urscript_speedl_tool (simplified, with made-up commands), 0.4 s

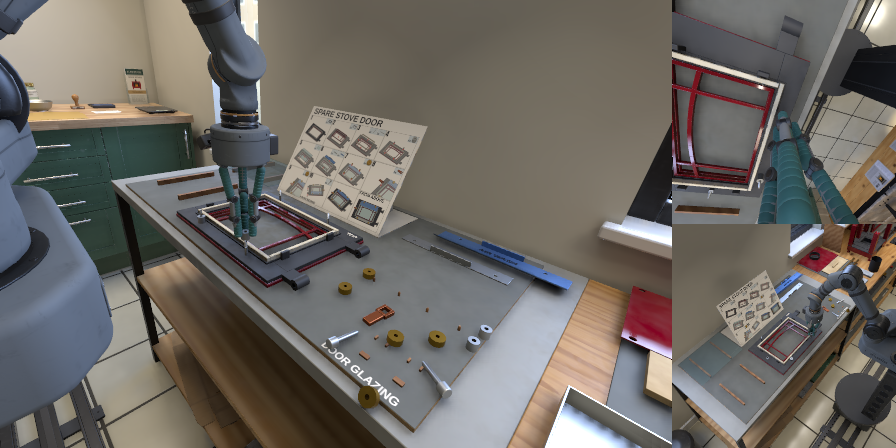R -161 298 586, 0 100 -1, 27 0 -96, 16. Base. Camera 385, 3 43 90, 100 -7 0

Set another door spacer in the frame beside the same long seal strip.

speedl(in_tool([-0.002, -0.001, 0.021, 0.00, 0.00, 0.00]), a=5)
rq_move(255)
set_base([0.000, 0.000, 0.000])
